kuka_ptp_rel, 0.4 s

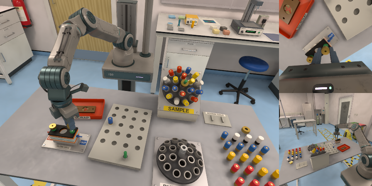R joints 26 55 38 59 -32 74 -135, 711 -103 122, 0 0 -100, 61 79 0, 25. Torso joints 518. Camera 1119 184 653, -77 -4 -63, -9 99 5

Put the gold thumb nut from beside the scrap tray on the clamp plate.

PTP_REL {A1 0.07, A2 0.31, A3 -0.14, A4 0.32, A5 -0.16, A6 -0.68, A7 -0.34}
GRIP(16.8)
